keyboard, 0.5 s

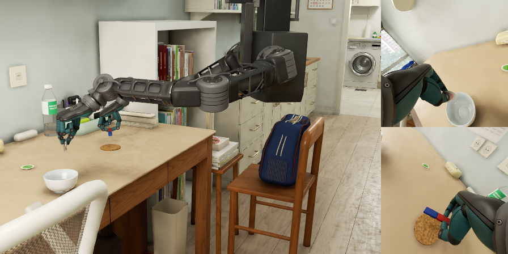R -352 509 1865, -1 100 -2, -98 -1 -21, 5, tips 17 31 107, 19 56 108, 7 45 63, -10 43 56. L -407 409 1382, -20 98 -4, 86 19 47, 0, tips 15 -39 124, 16 -54 125, 7 -45 63, -11 -43 56. Base. Camera 579, 0 25 97, 100 -1 0

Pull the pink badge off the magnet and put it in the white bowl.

R> a1 f24 s1 i1 l1 x5 L> a14 f51 s13 k4 e3 j1
